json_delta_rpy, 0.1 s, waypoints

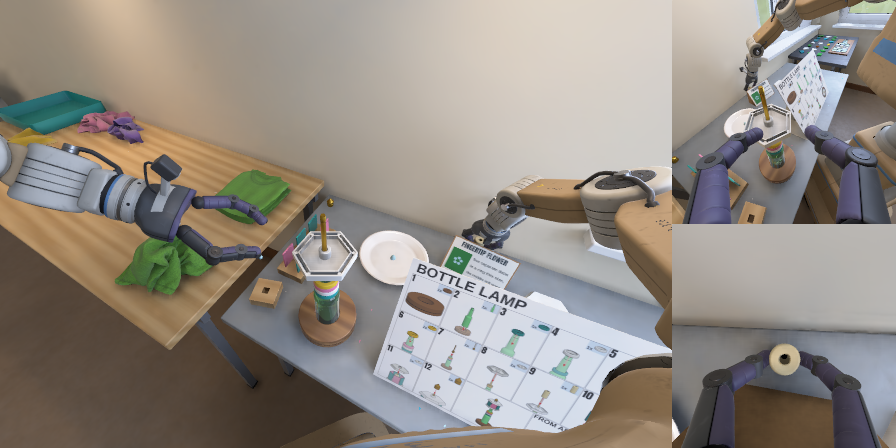R 455 -636 46, 28 -31 -91, -74 -67 0, 25, tips 0 -20 146, 0 21 146. L 396 -6 382, -25 -85 -47, -96 29 -1, 48, tips 0 32 146, 0 -32 146. Base. Head -20 45. Camera 98 -30 677, 66 -24 -71, -34 -94 0

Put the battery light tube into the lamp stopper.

{"right": {"position": {"x": 0.1, "y": 0.1, "z": 0.3}, "grip": 0.08, "thumb": {"thumb_x": 0.0, "thumb_y": 16.6, "thumb_z": -6.8}, "index": {"index_x": 0.0, "index_y": -22.6, "index_z": -9.2}}, "left": {"position": {"x": -0.3, "y": 0.3, "z": 0.1}, "rotation": {"roll": 0.6, "pitch": 0.2, "yaw": 0.0}, "grip": 0.39, "thumb": {"thumb_x": 0.0, "thumb_y": 0.0, "thumb_z": 0.1}, "index": {"index_x": 0.0, "index_y": -0.1, "index_z": 0.0}}, "base": {"forward": -0.6, "left": -0.4, "turn_left": 0.0}, "head": {"pan": 0.1, "tilt": 0.0}}
